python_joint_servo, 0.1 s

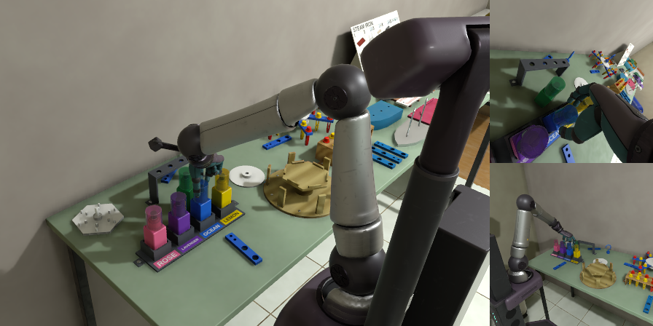R joints 11 20 27 105 -56 57 102, 533 -12 137, 1 -2 -100, 55 -84 2, 52, tips 16 13 124, 24 80 125, 6 79 125, -10 42 57, -22 41 52. Torso joints 605. Base. Camera -188 667 880, 53 -63 -56, -74 -67 5
arm.servo_j([0.200, 0.348, 0.474, 1.832, -0.982, 1.002, 1.789])
arm.gripper.move(0.052)
arm.move_thumb(0.016, 0.013, 0.124)
arm.move_index(0.024, 0.080, 0.125)
arm.move_middle(0.006, 0.079, 0.125)
arm.move_ring(-0.010, 0.042, 0.057)
arm.move_little(-0.022, 0.041, 0.052)
torso.move(0.605)
base.move(0.000, 0.000, 0.000)

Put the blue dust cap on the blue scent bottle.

arm.servo_j([0.220, 0.273, 0.491, 1.777, -0.899, 1.066, 1.672])
arm.gripper.move(0.061)
arm.move_thumb(0.015, 0.009, 0.124)
arm.move_index(0.024, 0.086, 0.125)
arm.move_middle(0.007, 0.084, 0.126)
arm.move_ring(-0.010, 0.041, 0.063)
arm.move_little(-0.021, 0.039, 0.056)
